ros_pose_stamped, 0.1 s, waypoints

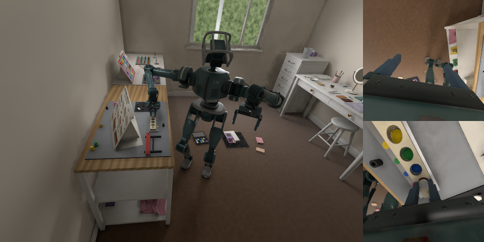R 311 -367 57, -1 -1 -100, 26 -97 1, 23. L 478 327 318, 0 0 -100, 0 -100 0, 110. Base. Camera 1379 285 906, -76 -28 -59, -40 92 7
right_pose: {position: {x: 0.3106, y: -0.3668, z: 0.0570}, orientation: {x: 0.992, y: 0.130, z: -0.005, w: 0.003}}
right_gripper: {position: 0.0234}
left_pose: {position: {x: 0.4783, y: 0.3274, z: 0.3181}, orientation: {x: 1.000, y: 0.000, z: 0.000, w: 0.000}}
left_gripper: {position: 0.1100}
base: {forward: 0.0000, left: 0.0000, turn_left: 0.000}

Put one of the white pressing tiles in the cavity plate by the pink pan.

right_pose: {position: {x: 0.3103, y: -0.3669, z: 0.0540}, orientation: {x: 0.992, y: 0.130, z: -0.005, w: 0.003}}
right_gripper: {position: 0.0198}
base: {forward: 0.0003, left: 0.0000, turn_left: 0.000}
